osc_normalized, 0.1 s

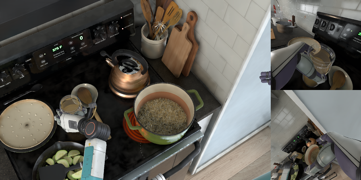R 464 -37 414, -17 94 -29, 95 7 -30, 93, tips 15 -10 122, 21 103 119, 4 105 123, -13 105 119, -28 101 98. L 508 661 114, 77 11 -63, 15 -99 0, 88, tips 15 4 123, 20 -102 120, 4 -97 123, -12 -96 120, -28 -95 102. Camera -179 405 1330, 55 0 -84, 3 -100 2

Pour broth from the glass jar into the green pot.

[0.006, 0.001, -0.001, 0.000, 0.000, 0.000, -1.00, 0.000, 0.000, 0.000, 0.000, 0.000, 0.000, 0.000, 0.000, 0.000, 0.000, 0.000, 0.000, 0.000, 0.000, 0.000, 0.007, -0.003, 0.024, 0.000, 0.000, 0.000, -0.57, 0.000, 0.000, 0.000, 0.000, 0.000, 0.000, 0.000, 0.000, 0.000, 0.000, 0.000, 0.000, 0.000, 0.000, 0.000]
